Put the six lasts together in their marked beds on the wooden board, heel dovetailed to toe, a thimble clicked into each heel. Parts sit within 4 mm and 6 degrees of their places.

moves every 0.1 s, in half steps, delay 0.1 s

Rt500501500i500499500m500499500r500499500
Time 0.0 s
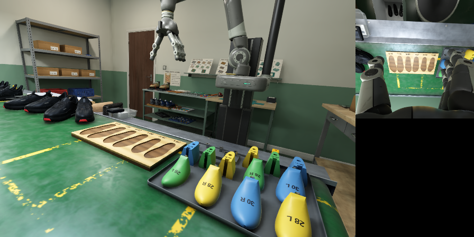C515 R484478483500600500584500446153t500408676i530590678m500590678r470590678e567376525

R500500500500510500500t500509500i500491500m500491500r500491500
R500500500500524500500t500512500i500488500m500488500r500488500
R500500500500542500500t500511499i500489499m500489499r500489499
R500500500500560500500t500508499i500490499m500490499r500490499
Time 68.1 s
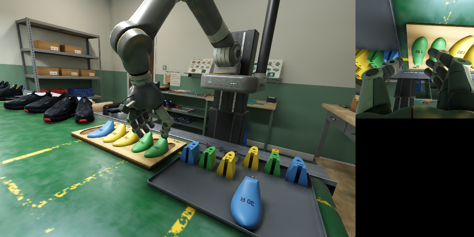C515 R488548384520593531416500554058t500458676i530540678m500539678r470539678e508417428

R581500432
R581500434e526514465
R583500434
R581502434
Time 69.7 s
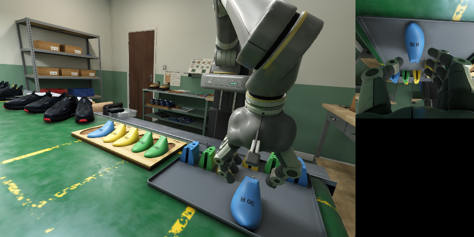C515 R547552336520593532415500553058t500458676i530540678m500539678r470539678e537438400

hold
hold
hold
R504516508t500495500i500504500m500505500r500505500
R511534515500498500500
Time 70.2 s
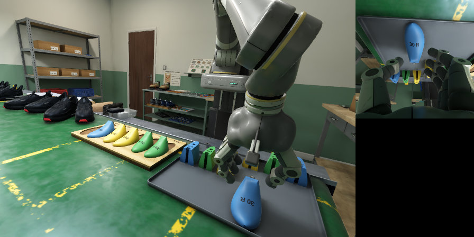C515 R547552336520593532415500553058t500458676i530540678m500539678r470539678e536438400

R513554521
R513566521
R509562516e492528494
R504546508
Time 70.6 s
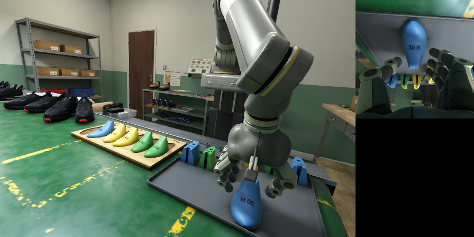C515 R550564341520593532415500552067t500454676i530544678m500544678r470544678e536443398

R500524502
hold
hold
hold
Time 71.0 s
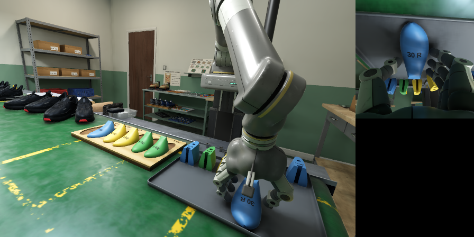C515 R550569341520593532415500553067t500454676i530544678m500544678r470544678e535445398

Rt500505500i500495500m500495500r500495500
hold
hold
Rt500505500i500495500m500495500r500495500
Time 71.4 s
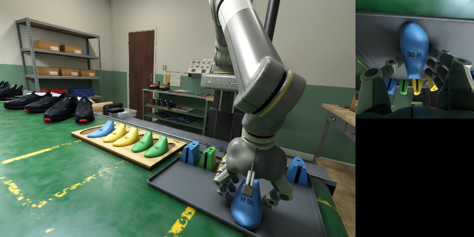C515 R550569341520593532415500553059t500458676i530541678m500540678r470540678e535445398

Rt500505500i500501500m500495500r500495500
Ri500501500m500495500r500495500
Rt500499500m500501500r500495500
Rr500495500
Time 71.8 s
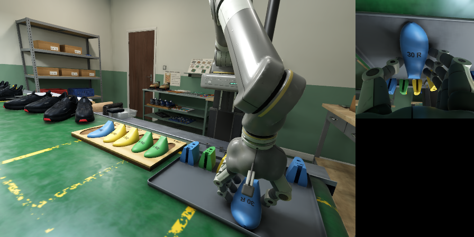C515 R550569341520593532415500553055t500460676i530541678m500538678r470535678e535445398

Rr500495500
Rm500499500r500499500
Rt500511498i500495499m500494499r500496499
Rt500522495i500489498m500488498r500490497
Rt500530491i500484497m500484497r500485496
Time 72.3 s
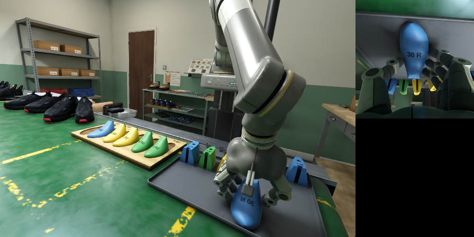C515 R550569341520593532415500553053t500461675i530540678m500537678r470532678e535445398

hold
R500498502t500529491i500484497m500483496r500484496
R500494502r500484496
R498486500i500484497
R498478498
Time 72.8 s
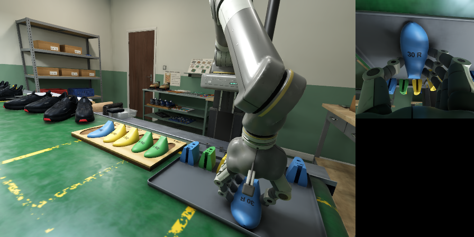C515 R550568341520593532415500553052t500462675i530539678m500537678r470531678e535443398

R500460500
R500432500
R490414508
R471418521
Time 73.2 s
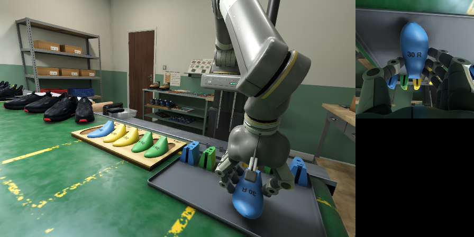C515 R550557341520593531415500553052t500462675i530539678m500537678r470531678e536434401

R450440539e470446536
R429472554
R415494562
R413500564
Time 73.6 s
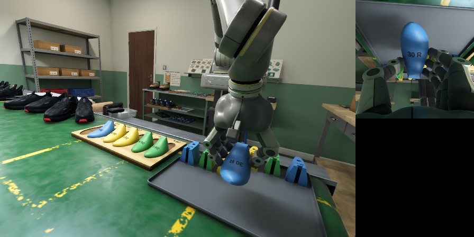C515 R537547351520593531415500553052t500462675i530539678m500537678r470531678e528423410

R415498562
R415498562e458480538
R415498564e456484538
R415498564
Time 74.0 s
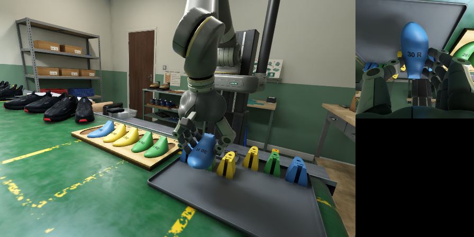C515 R519547365520593531415500553052t500462675i530539678m500537678r470531678e518419418

R415498564
R415498562
R413498564
R415500564
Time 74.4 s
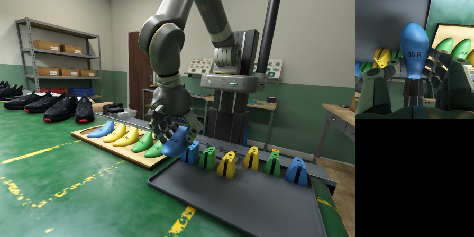C515 R500547379520593531415500553052t500462675i530539678m500537678r470531678e511416426

R415500562e464498538
R415498562
R413498564
R415498562
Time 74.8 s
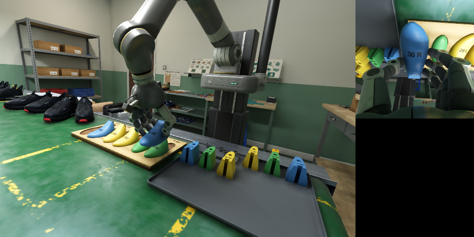C515 R481547393520593532415500553052t500462675i530539678m500537678r470531678e504416434

R415500562
R415500562e466510534
R415500564e464514536
R415498564
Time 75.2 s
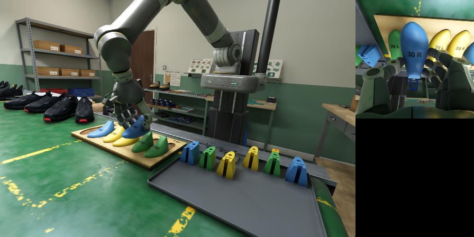C515 R462547407520593532415500553052t500462675i530539678m500537678r470531678e496418442

R415498564
R415498562
R415500562
R415500562
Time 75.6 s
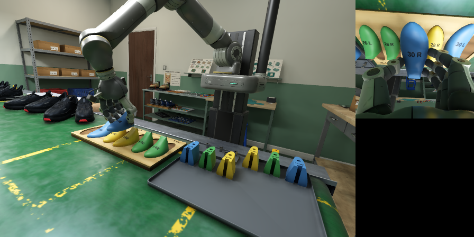C515 R443547421520593532415500553052t500462675i530539678m500537678r470531678e489423448

R415500564
R415498564e466536532
R415498564
R415500564
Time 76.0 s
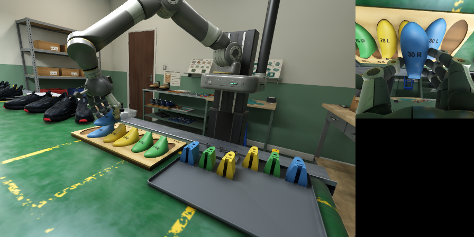C515 R424547435520593532415500553052t500462675i530539678m500537678r470531678e482431454

R415500562
R417502560
R430520552
R456552532
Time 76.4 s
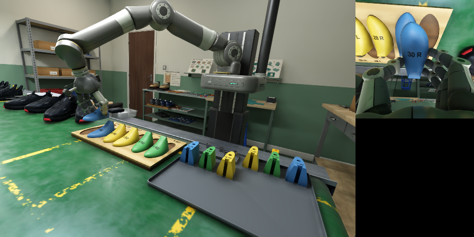C515 R405548449520593532415500553052t500462675i530539678m500537678r470531678e475445459

R479566515
R492556504
R500534500
hold
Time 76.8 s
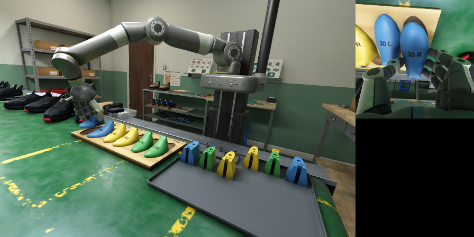C515 R401560452520593532415500553052t500462675i530539678m500537678r470531678e473456459

hold
R500498498
hold
hold
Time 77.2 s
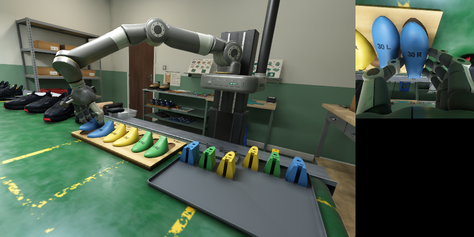C515 R401561452520593532415500553052t500462675i530539678m500537678r470531678e473456459

hold
R500510500500498502500
R500520500502498506500
R500524500
R500518500
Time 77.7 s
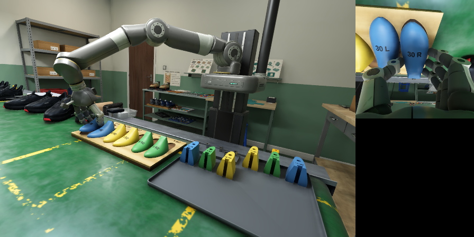C515 R401564452517593533414497552052t500462675i530539678m500537678r470531678e473457458

R500512502
hold
hold
Rt500515497i500492499m500491499r500492499
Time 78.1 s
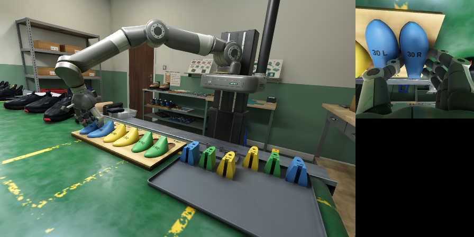C515 R401566452517593533415497552052t500462675i530538678m500537678r470531678e473457458

Rt500499500i500499500m500499500r500499500
Rt500498500i500502500m500502500r500501500
Rt500497500i500503500m500503500r500503500
hold
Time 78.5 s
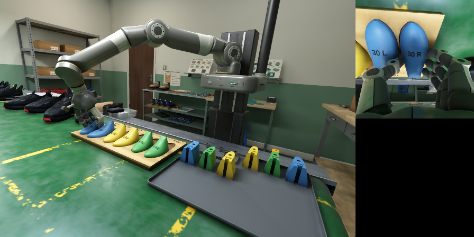C515 R401566452517593533414497552055t500460676i530539677m500538678r470532678e473457458

hold
Ri500503501
hold
R502492500t500498500
R502476500
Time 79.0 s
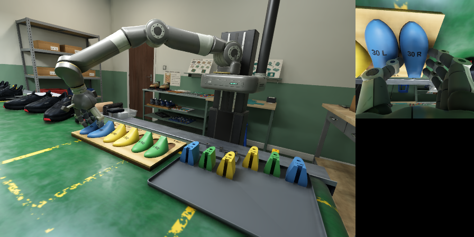C515 R401565452517593533414497552057t500460675i530542678m500539678r470534678e473457458

R502448500i500500499e502462510
R502420498i500497500r500505500
R522420491498500500500
R555444475496500500500
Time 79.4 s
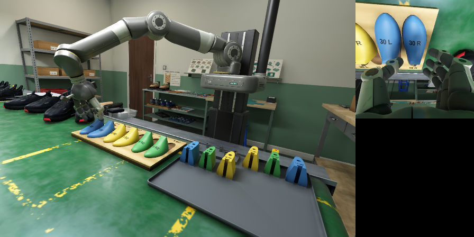C515 R403551451516593532414497552058t500458675i530540678m500540678r470537678e475444460

R578468462494500502500i500499500
R588486458494500502500r500501500
R594496455494500502500
R596502453492500502500
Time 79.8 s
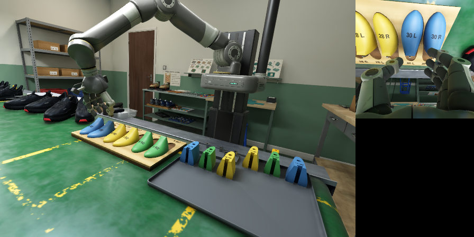C515 R422547442514595528414497551058t500458675i530539678m500540678r470539678e484424459

R596500453492502502500e536442500
R596498455492502502500
R594500455492500502500
R594500455492500502500
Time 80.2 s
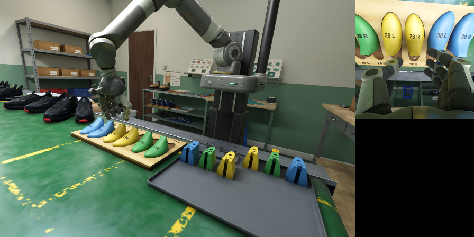C515 R443548432511597522414498552058t500458675i530539678m500540678r470539678e493412458

R596500455492500502500
R596500455492500502500
R594500455492500502500e536468490
R594500453494502502500e534472490
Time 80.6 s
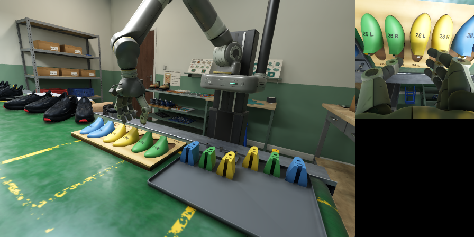C515 R464548422508598517415498552058t500458675i530539678m500540678r470539678e502403455

R594500455494502502500
R596500455492500502500
R596500455492500502500
R594500455492500502500
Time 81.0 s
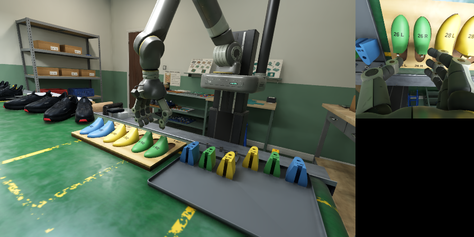C515 R485548412506599512415499553058t500458675i530539678m500540678r470539678e511398450

R594502455490500504500
R594506455490500504500
R594510455490500502500e539492472
R590514455490500502500e536496468
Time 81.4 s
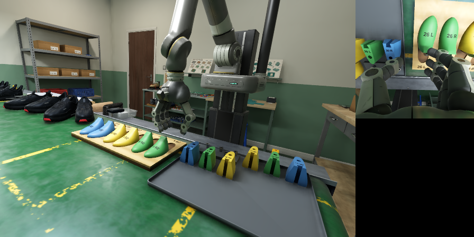C515 R506549401502600505415499553058t500458675i530539678m500540678r470539678e521394444

R576514464492500504500e536498468
R557512475494500504500e531500474
R535508484e519500485
R514504493496500500500e508500494
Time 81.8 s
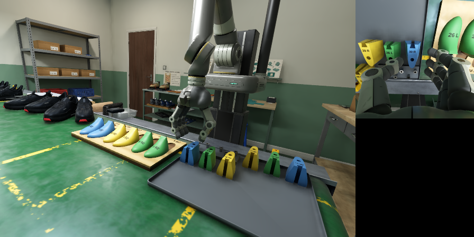C515 R519552395500600501415499553058t500458675i530539678m500540678r470539678e528394438

hold
hold
hold
hold
R500510500t500504500i500495500m500495500r500495500
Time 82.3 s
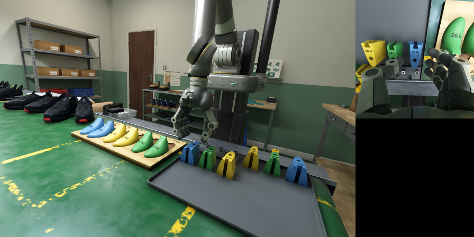C515 R519552395500600500415500553058t500458675i530539678m500540678r470539678e528394438

R500520502
R498532502t500504500i500495500m500495500r500495500
R498540500t500504500i500495500m500495500r500495500
R500536500t500504500i500495500m500495500r500495500
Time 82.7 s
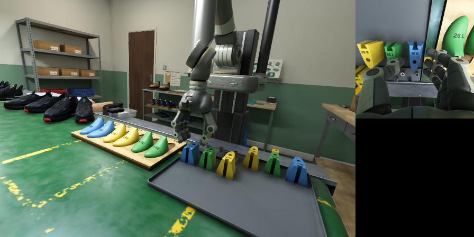C515 R519557395500600500415500553051t500461676i530535678m500535678r470535678e526398433

R500524500500500500500t500504500i500495500m500495500r500495500
R500512500t500504500i500495500m500495500r500495500
Rt500504500i500495500m500495500r500495500
R500500500500500500500t500504500i500495500m500495500r500495500
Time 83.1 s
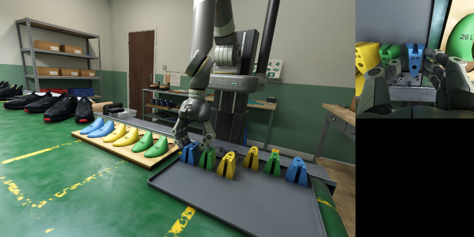C515 R519562395500600500415500553041t500465676i530529678m500529678r470529678e525401430

Rt500504500i500495500m500495500r500495500
Rt500504500i500500499m500495500r500495500
Rt500504501i500501500m500494500r500495500
Rt500504501m500500499r500495500
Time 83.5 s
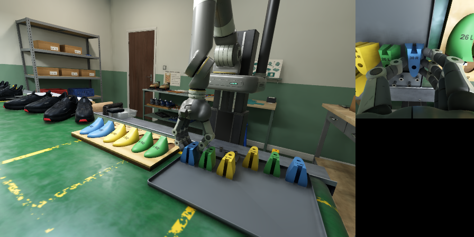C515 R519562395500600500415500553032t500469676i530526678m500525679r470523678e525401431

Rt500499500m500500499r500498500
Rt500510497i500495499m500493498r500495498
Rt500520492i500489497m500486496r500489496
Rt500529488i500485495m500482495r500485494
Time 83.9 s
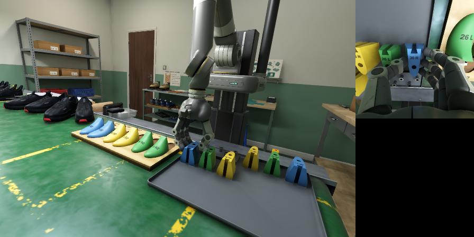C515 R519562395500600500415500553030t500471676i530525678m500524678r470521678e525401431

hold
Ri500487496m500483495r500485495
R500498500
R500482500
R500460500
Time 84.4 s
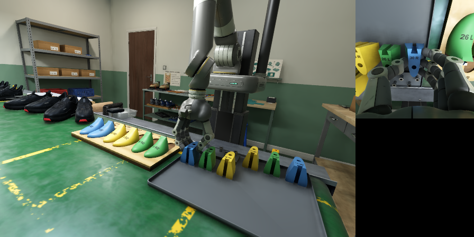C515 R519562395500600500415500553028t500472675i530524677m500523678r470520678e526400432

R500430500
R496410502
R475416517
R450436535
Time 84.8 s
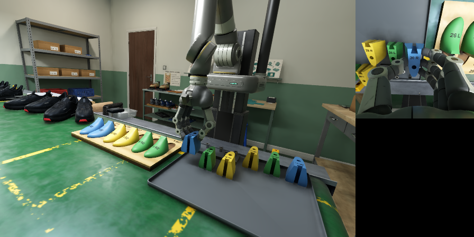C515 R518546396499600499415500553028t500472675i530524677m500523678r470520678e530389445

R426466548
R413490556e460498548
R409500561
R409500561
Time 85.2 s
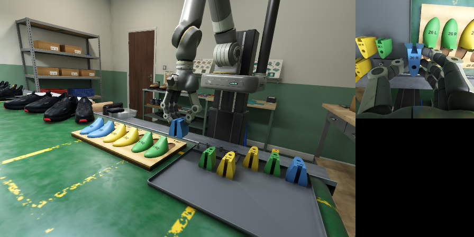C515 R501540407500600500415500553028t500472675i530524677m500523678r470520678e523387456

R411498561
R411498559
R409500559
R411500561
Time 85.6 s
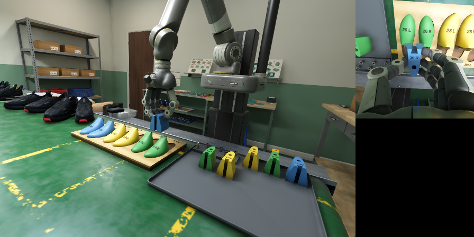C515 R481540420500600500415500553028t500472675i530524677m500523678r470520678e515389464

R411500561e462516540
R411498561e462518540
R411498561e464520536
R411498559e464522534
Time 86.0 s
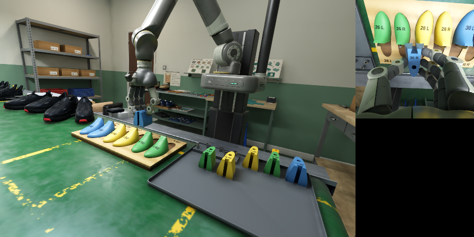C515 R461540433500600500415500553028t500472675i530524677m500523678r470520678e507393473

R411500559e464524534
R411500559
R409500561
R411498561
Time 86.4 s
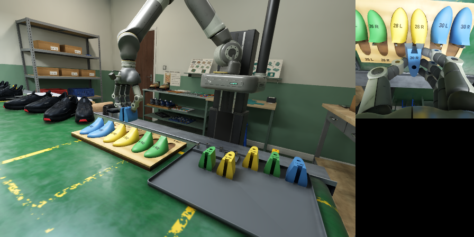C515 R441540446501600500415501553028t500472675i530524677m500523678r470520678e498399480

R413500558
R413500556
R417504554e463542530
R423506552e465542530
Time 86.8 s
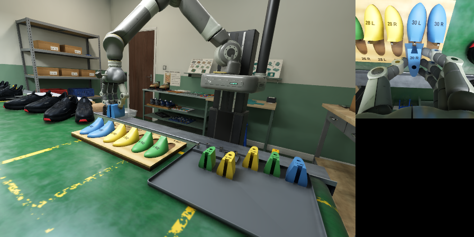C515 R422540459501600500415501553028t500472675i530524677m500523678r470520678e490407487

R440504541
R459502526
R481502511
hold
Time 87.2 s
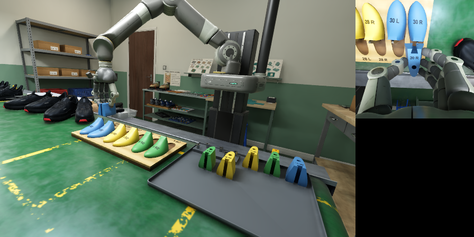C515 R410542467501600500415501553028t500472675i530524677m500523678r470520678e486413490

hold
hold
hold
hold
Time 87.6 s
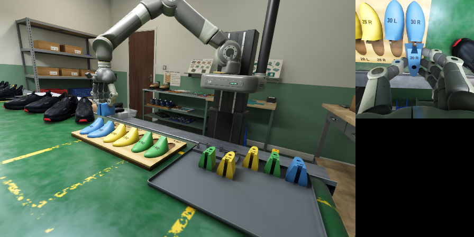C515 R410542467500600500415500553028t500472675i530524677m500523678r470520678e486413489

hold
R502502502502502502500
R502510502504504502500
R500516502502504502500
R500524500
